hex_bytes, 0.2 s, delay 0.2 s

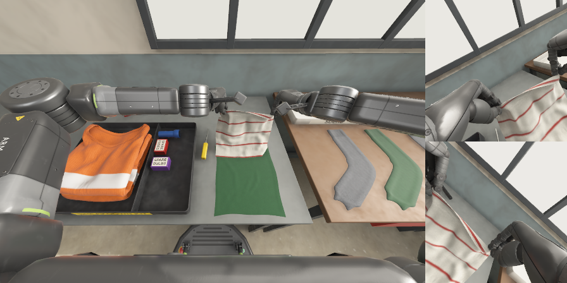R 242 371 414, -3 96 26, -13 -27 95, 0, tips 15 42 124, 26 50 126, 5 42 122, -10 43 56, -22 42 51. L 42 361 416, 29 93 22, -14 27 -95, 0, tips 15 -43 124, 22 -51 126, 4 -47 125, -13 -47 122, -27 -49 109. Base. Head 0 50. Camera 559, 0 80 60, 100 0 0

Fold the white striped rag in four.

8048928327F080D7FEFE68008008008008008008008008008008008008008008007CF76D8268187F280AFFF800800800800800800800800800800800800800800800800800800800800
